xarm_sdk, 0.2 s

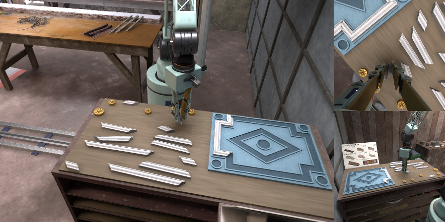R 498 -94 79, 1 0 -100, 30 -95 0, 24. Base. Camera 1277 -378 786, -74 21 -64, 26 96 1
arm.set_servo_cartesian([497.9, -94.2, 78.5, 179.7, -0.4, 17.7])
arm.set_gripper_position(115)
base.move(0.0, 0.0, 0.0)

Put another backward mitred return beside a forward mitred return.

arm.set_servo_cartesian([541.7, -73.5, 97.2, 180.0, 0.0, 10.5])
arm.set_gripper_position(73)
base.move(-0.2, -0.1, 0.0)
